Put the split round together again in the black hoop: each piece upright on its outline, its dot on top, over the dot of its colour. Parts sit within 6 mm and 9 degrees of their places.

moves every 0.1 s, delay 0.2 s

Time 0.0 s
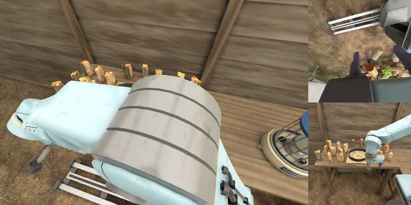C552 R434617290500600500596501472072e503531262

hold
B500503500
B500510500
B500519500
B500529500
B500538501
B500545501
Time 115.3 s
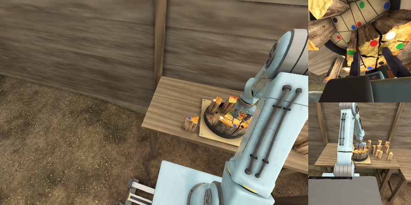C552 R612649345501600500583499444050e574537305

R513490541501523500512
R516497549500532500500
R516500550500537500500
R515502547500536500500
R514503543501532500500
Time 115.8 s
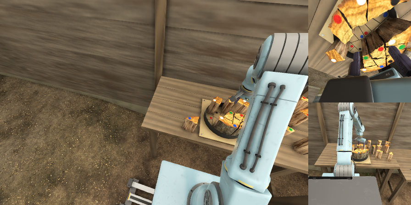C552 R618643364501600500555499416063e572547317

R511504536501522500500
R508505526501512500500
R507505517501506500500
R504505510
R501503504
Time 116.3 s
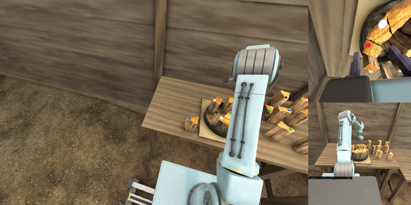C552 R624645383501600500515500401063e574560328

R500501501500500500500
hold
hold
B500497500
B500491500
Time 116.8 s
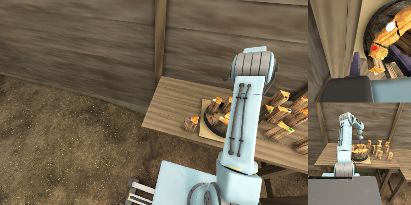C552 R625646385501600500513500401063e575563330

B500481500
B500471500
B500462500
B499455500
B499449499
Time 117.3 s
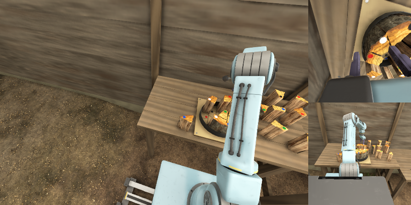C552 R625646385501600500513500401063e573563330

B500443499
B500439500
B499436500
B499434500
B500435499
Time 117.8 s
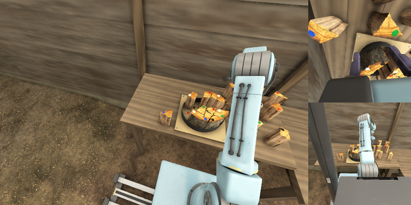C552 R625646385501600500513500401063e575563329

B499438499
B499440500
B500445500
B500450500
B500458500
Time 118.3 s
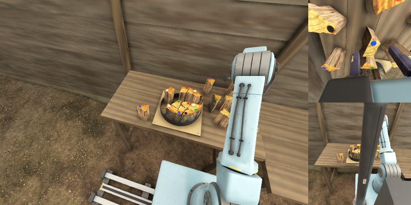C552 R625646385501600500513500401063e572563331

B499466500
B499475500
B500483500
hold
hold
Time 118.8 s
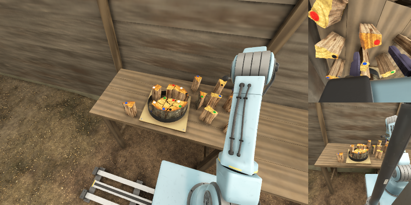C552 R625646386500600501513500401063e574563330

hold
hold
hold
hold
R498506500500499500500
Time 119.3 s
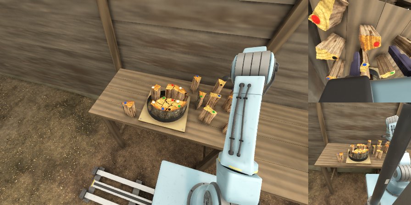C552 R625646385501600500513500401063e575563330

R497513500500497500500
R498519500
R500521500
R500518499
R500512498
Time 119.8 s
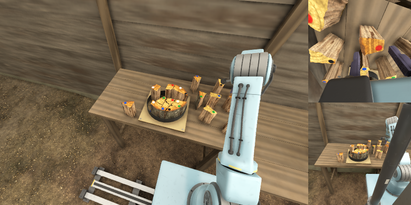C552 R624654386501600500516500401063e575566331

R500506497
R500502498
R500500499
hold
R501500500500500500460
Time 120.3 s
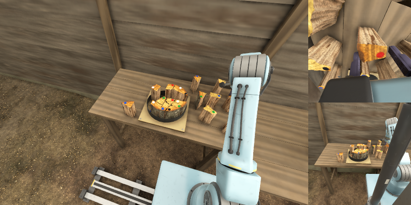C552 R624657385501600500516500401063e576567332

R501500500500500500460
R500500500500500500460
R500500500500500500460
R500500500500500500490
R500500500500500500490
R500500500500500500490
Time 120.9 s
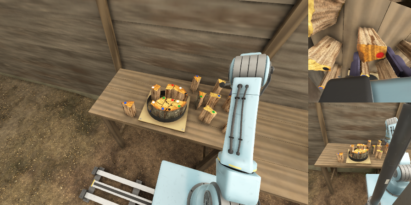C552 R625657385501600500516500401053e576567332

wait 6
R499500500
hold
hold
hold
R499492500
R499482501
R500466500
R499453500
